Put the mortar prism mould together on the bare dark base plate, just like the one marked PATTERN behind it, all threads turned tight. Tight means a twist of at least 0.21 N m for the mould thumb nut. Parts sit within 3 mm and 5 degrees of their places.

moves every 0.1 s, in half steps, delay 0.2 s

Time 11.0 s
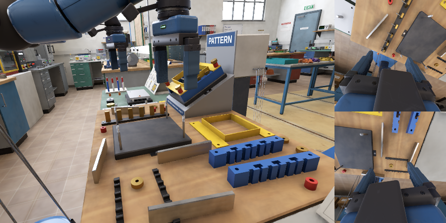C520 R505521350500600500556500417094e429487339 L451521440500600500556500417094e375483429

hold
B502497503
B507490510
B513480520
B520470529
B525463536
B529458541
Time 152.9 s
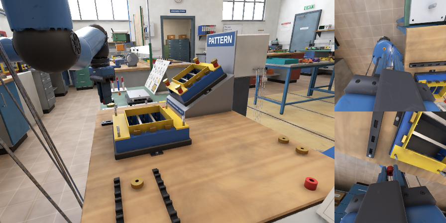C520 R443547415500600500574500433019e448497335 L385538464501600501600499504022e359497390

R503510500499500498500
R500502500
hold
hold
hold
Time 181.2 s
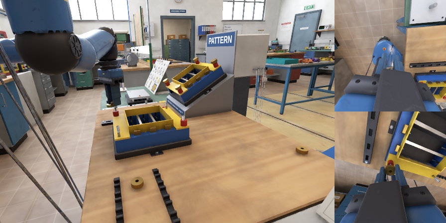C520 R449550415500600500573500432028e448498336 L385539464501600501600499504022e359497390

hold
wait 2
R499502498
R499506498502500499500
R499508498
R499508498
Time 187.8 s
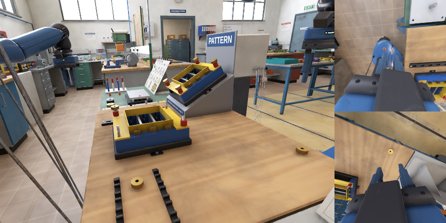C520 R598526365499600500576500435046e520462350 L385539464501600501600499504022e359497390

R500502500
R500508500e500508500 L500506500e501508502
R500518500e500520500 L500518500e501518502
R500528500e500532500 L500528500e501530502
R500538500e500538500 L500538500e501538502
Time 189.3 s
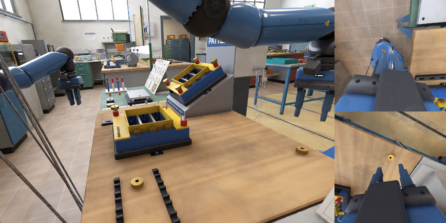C520 R598552365500600500576500435046e520484350 L385564464501600500600499504022e359520390

R499542498e500544500 L500542500e501542502
R499542498e500542500 L500542500e501542502
R500540500e500542500 L498540501e501540502
R500538500e498542501 L498538501e501540502
R500532500e498542501 L500532500e501540502
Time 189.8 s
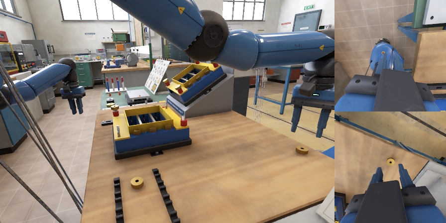C520 R598563365500600500576500435046e520496350 L385576464501600500600499504022e359532390

R498524501e498540501 L500524500e501538504
R500512500e498522501 L500512500e501522502
hold
hold
L499502498
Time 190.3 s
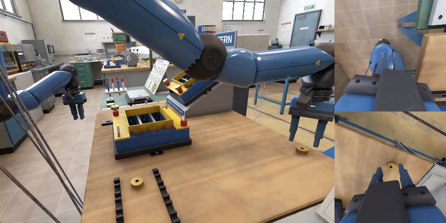C520 R598570366500600500576500435046e520506350 L385582465501600501600499504022e359542390

hold
hold
R499510498
R498524497
R500530497
R502530499
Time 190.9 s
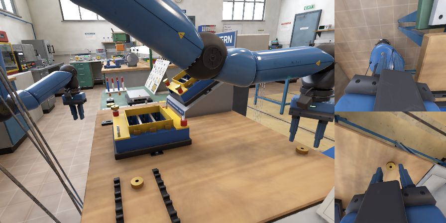C520 R598571365500600500576500435046e520506350 L385582465501600501600499504022e359541390

R500520500
hold
hold
R500500500499500498460
R500500500500500500460
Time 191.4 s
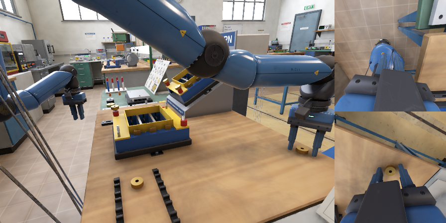C520 R598577365500600500576500435046e521505350 L385582465501600501600499504022e359541390

R500500500500500500460
hold
hold
R500498500500500500463
hold
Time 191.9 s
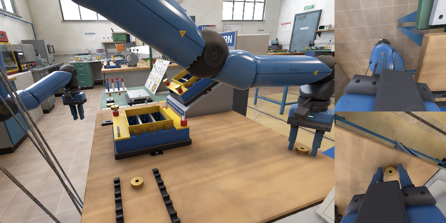C520 R598577365500600500576500435037e520505350 L385583465501600501600499504022e359541390

hold
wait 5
R499492498e499494498 L500492500e501492502
R499480498e499484498 L500482500e501482502
R500470500e500470500 L500470500e500470500
R498460501e500464500 L499460498e500462500
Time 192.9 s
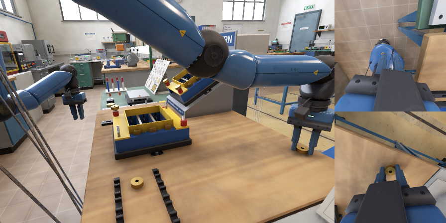C520 R598576365500600500576500435029e520504350 L385582465501600500600499504022e359541390

R498450501e497462500 L499452498e501460502
R499452498e497464500 L500452500e501460502
R500458500e500462500 L500458500e501460502
R500460500e500460500 L500462500e501462502
R500460500e500462500 L500462500e501462502
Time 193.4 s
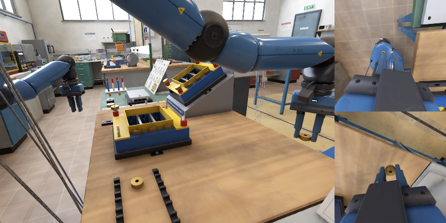C520 R598565365500600500576500435029e520495350 L385570464501600501600499504022e359531391

R500462500e500462500 L500462500e501462502
R500460500e500462500 L500462500e500462500
R500460500e500462500 L498462501e500462500
R499460498e499462498 L498462501e500462500
R500460500e499462498 L499462498e500460500
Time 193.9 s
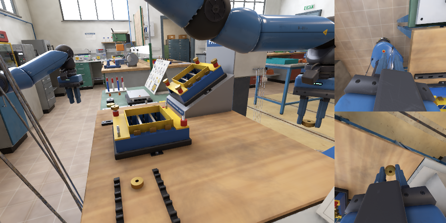C520 R598554365500600500576500435029e520484350 L385560464501600501600499504022e359520391

R500462500e500460500 L499462498e500460500
R500462500e500460500 L500462500e500460500
R500462500e500462500 L500462500e500460500
R500460500e500462500 L500462500e500462500
R500460500e500462500 L500462500e500462500
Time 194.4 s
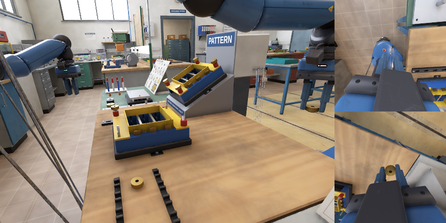C520 R598543365500600500576500435029e520473350 L385549465501600501600499504022e359509391

R500464500e500462500 L500464500e500460500
R497474500e502460499 L500474500e499460498
R497484500e502472499 L499486498e499472498
R500494500
hold
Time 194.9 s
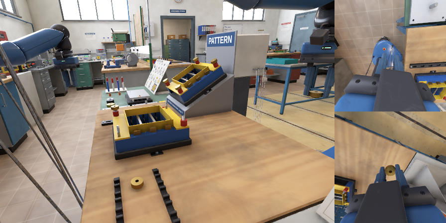C520 R598534365500600500576500435029e520462350 L385539465501600501600499504022e359499391

hold
hold
hold
R487500502
R470502507
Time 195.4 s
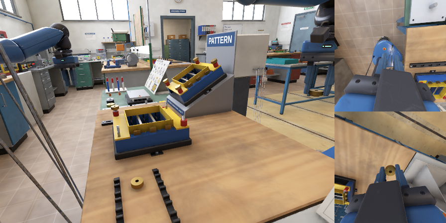C520 R598533365500600500576500435029e520461350 L385539464501600501600499504022e359497390

R443508514
R418512521
R400514526
R390516529501502502500
R385518530
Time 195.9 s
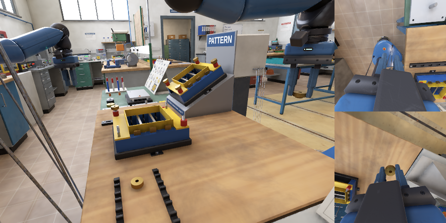C520 R586535368501600500576499435029e508475350 L385539464501600501600499504022e359497390

R387518529
R387518529 L500498500
R387518529500502500500
R387518529
R387518529501502502500
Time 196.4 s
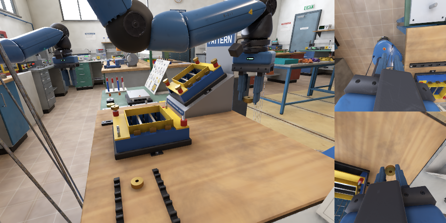C520 R555540375501600500575500434029e481491347 L385539464501600501600499504022e359497390

R387518529
R390520529
R403522527
R421522521
R449522512
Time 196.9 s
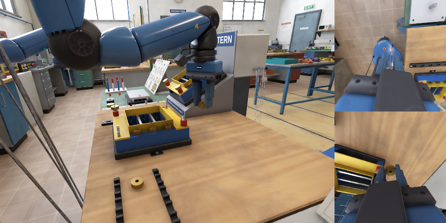C520 R524545383501600500574499433029e457498341 L385539465501600501600499504022e359497390

R478520507
hold
R500502500
hold
hold
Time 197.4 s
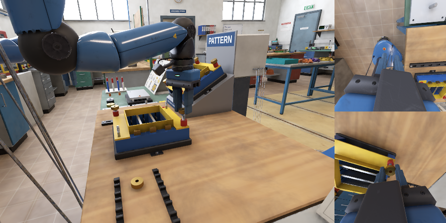C520 R512550386500600500574500433029e449498336 L385539464501600501600499504022e359497390

hold
R500504500
R501508502498502501500
R501508502
R500506500500500500500
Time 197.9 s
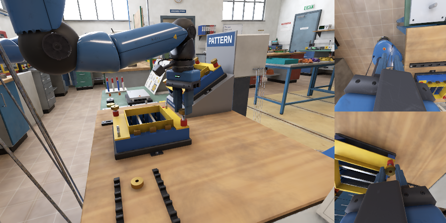C520 R512551386500600500574500433029e449498336 L385539464501600501600499504022e359497390

R500508500
R500508500
R500506500
R500506500
R500508500
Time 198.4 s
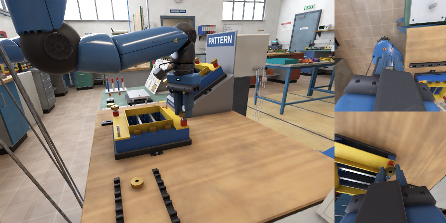C520 R512553386500600500574500432029e450498336 L385539464501600501600499504022e359497390

R500508500
hold
R500504500
hold
hold
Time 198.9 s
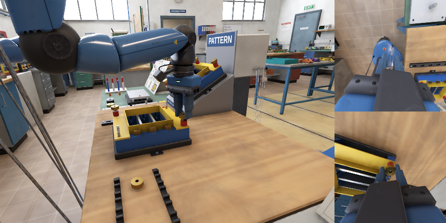C520 R512554386500600500574500432029e450498336 L385539464501600501600499504022e359497390

R501500502
hold
hold
hold
R500500500
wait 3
R500500500500500500513
R500502500
R500504500
hold
hold
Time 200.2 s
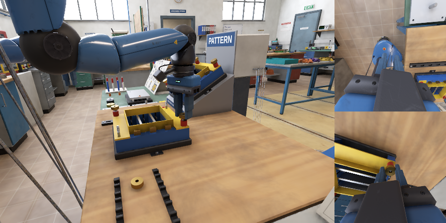C520 R512554386500600500574500432036e450498336 L385539464501600501600499504022e359497390

hold
hold
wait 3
R500496500
R500484500
R499468498
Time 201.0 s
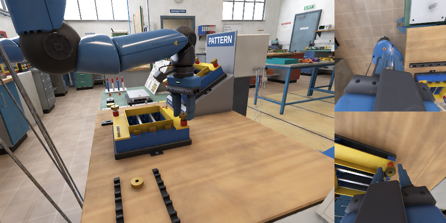C520 R512554386500600500574500432042e450498336 L385539464501600501600499504022e359497390

R494442492
R486426481
R471444457
R459472441
R465490449
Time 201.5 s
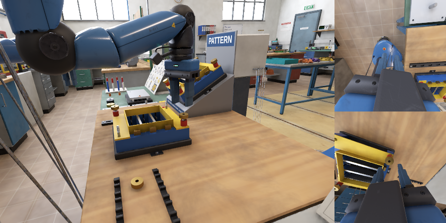C520 R510541383500600500574500432042e449498336 L385539465501600501600499504022e359497390

R476498468
R489500486
hold
hold
hold
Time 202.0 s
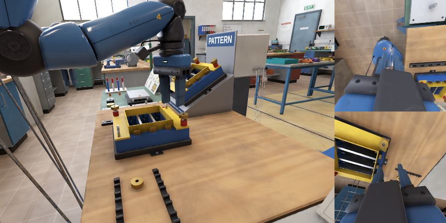C520 R504539373500600500574500432042e439497329 L385539464501600501600499504022e359497390

B500500499
B500501493
B500503484
B501505473
B501507462
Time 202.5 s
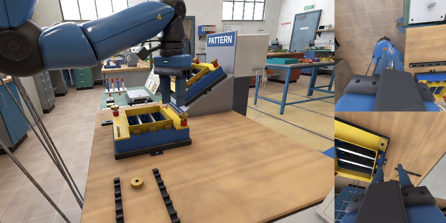C520 R504539371500600500573500431042e439497329 L387539465501600501600499503022e359497391

B501508453
R500500500 B502510445
B502511437
B502512431
B502513427
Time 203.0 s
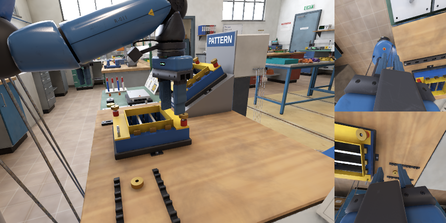C520 R503539355500600500559500420042e432497325 L403539468501600500599499485022e363497399

B503514424
B503513423
B503513424
B502513426
B502512430
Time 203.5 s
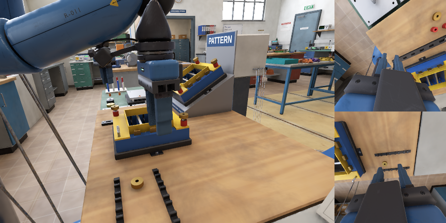C520 R494539330500600500534500406042e418497321 L431539466501600500590499457022e373497411

B502511435
B502510442
B501509449
B501507458
B501506468
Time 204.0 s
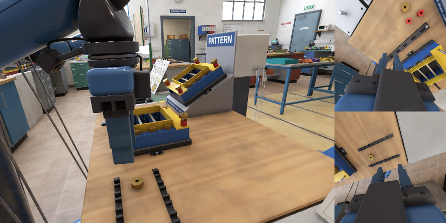C520 R481539310500600500509500400042e405497321 L455539458501600500577499436022e385497420

B501504479
B500502490
hold
hold
L506508505500500500516
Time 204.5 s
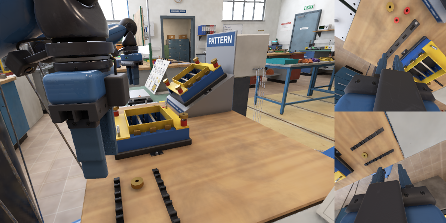C520 R476539305500600500501500400042e400497322 L462539454501600500571499430022e390497422

L517522513
L531542525500498500500
L543562535500494500500
L554576542500494500500
L556582546500494500500
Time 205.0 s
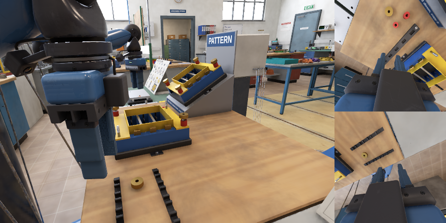C520 R476539304500600500501500400042e400497322 L467546458501600500572499431036e394498424

L551578542500494500500
L543568535502494499500
L528550521
L513532511
L505516504
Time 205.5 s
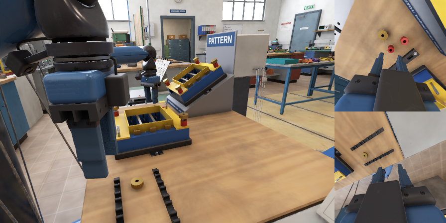C520 R476539305500600500501500400042e400497322 L480567469500600500576500435038e409498431

L500504500500500500500
hold
hold
L501506502
L500514503
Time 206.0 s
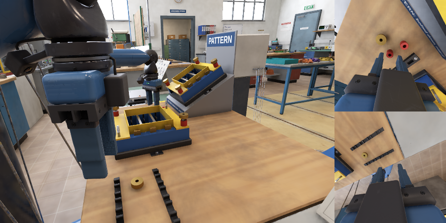C520 R476539305500600500501500400042e400497322 L481570470500600500576500435038e412497433

L500524503
L501530502
L500524500
L500514500
L500508500
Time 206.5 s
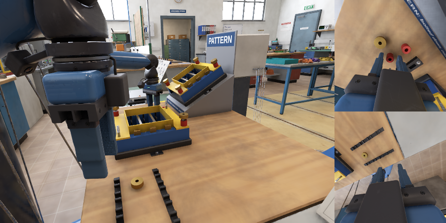C520 R476539305500600500501500400042e400497322 L481576470500600500576500435038e413497433

hold
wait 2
L500498500500500500462
hold
L500500500
hold
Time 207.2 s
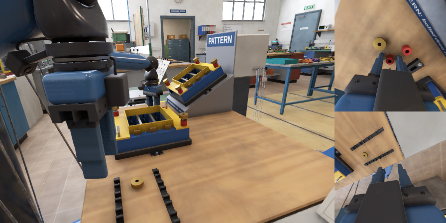C520 R476539305500600500501500400042e400497322 L481577470500600500576500435038e413497434

hold
hold
L500494500
L498486501
L499468498
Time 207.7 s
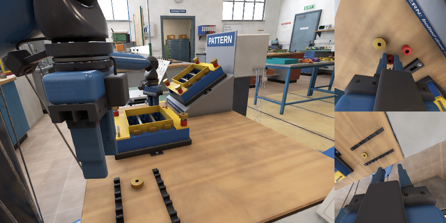C520 R476539305500600500501500400042e400497322 L481577470500600500576500435020e413497434

L501448494
L509432478
L518422454500502500500
L528426430
L535440412498504501500
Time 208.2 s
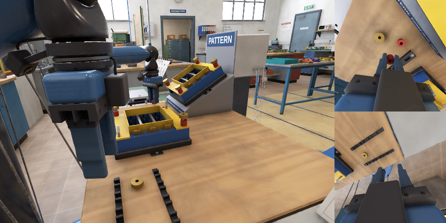C520 R476539305500600500501500400042e400497322 L482566468500600500576500435020e411497432

L539454402
L543466396
L541476400499502498500
L536484411
L527494435
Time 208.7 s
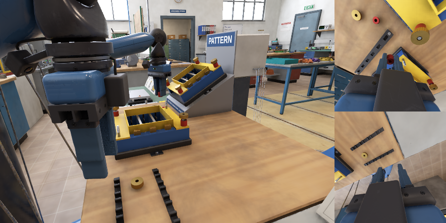C520 R476539305500600500501500400042e400497322 L492550445500600500574500433020e414497429

L514508465498502501500
L505512486
hold
hold
hold
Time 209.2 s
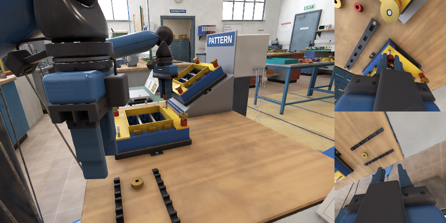C520 R476539305500600500501500400042e400497322 L498550430500600500573500432020e418496427

L500500500
L501502502
L501504504
L501506504
L500508503
L500510500
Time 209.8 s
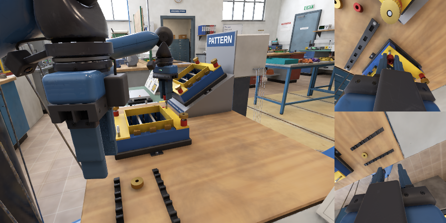C520 R476539305500600500501500400042e400497322 L498551431500600500573500432020e418496428

L499510498
L499510498
L500510500
L500510500
L500510500
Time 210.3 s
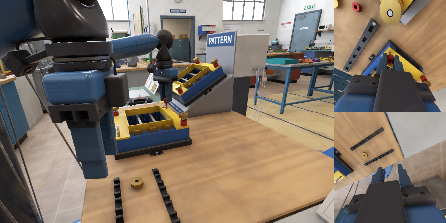C520 R476539305500600500501500400042e400497322 L498553431500600500573500432020e418496428

L500512500
L500510500
L500510500
L500510500
L500510500
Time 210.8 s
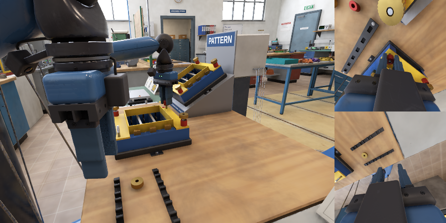C520 R476539305500600500501500400042e400497322 L498556431500600500573500432020e418496428

L500510500
L500510500
L500510500
L498508501
hold
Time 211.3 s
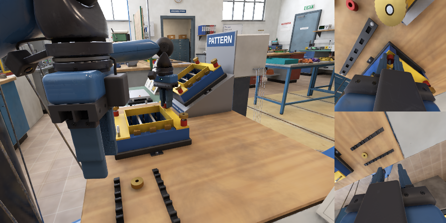C520 R476539305500600500501500400042e400497322 L498560431500600500573500432020e418496428

hold
L500502500500500500514
hold
hold
hold
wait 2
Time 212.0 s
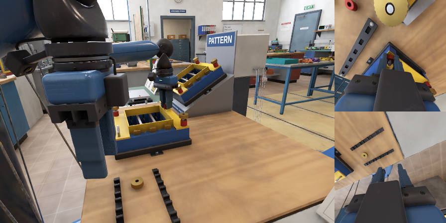C520 R476539305500600500501500400042e400497322 L498560431500600500573500432026e418496428

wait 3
L500498500
L500490500
L500476500
L498452504
L498424514
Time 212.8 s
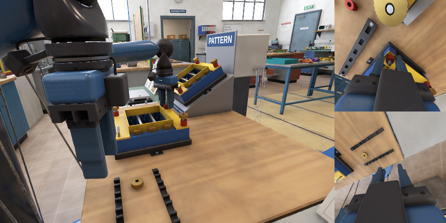C520 R476539305500600500501500400042e400497322 L498560431500600500573500432034e418496428

L495422541500498500500
L492442580
L489474610500498500500
L489508620501498502500
L489542613501496502500
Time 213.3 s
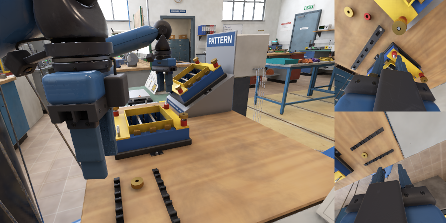C520 R476539304500600500501500400042e400497322 L497543440501600500574499433034e418496429

L491570596
L493588572
L495596544
L497584522502498499500
L499558508
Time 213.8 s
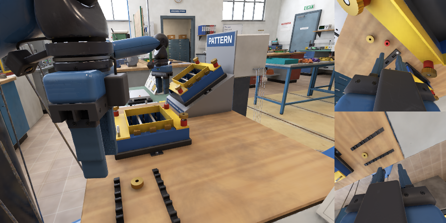C520 R476539305500600500501500400042e400497322 L494556468500600499575499434034e421495436

L498532501
L500512500
hold
hold
hold
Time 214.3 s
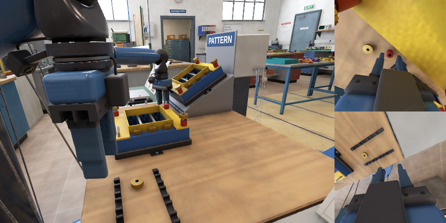C520 R476539305500600500501500400042e400497322 L494570471501600500576499435034e422495437

L498516501501500502497
L500530503
L501532502
L501526502
L498514501
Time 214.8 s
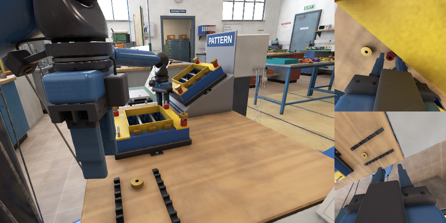C520 R476539305500600500501500400042e400497322 L493574471500600500576500435034e424494438

L498504501
hold
hold
hold
hold
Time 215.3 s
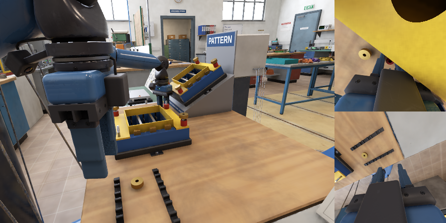C520 R476539305500600500501500400042e400497322 L494577471500600500576500435031e425494438

L500500500498500501468
hold
hold
hold
hold
hold
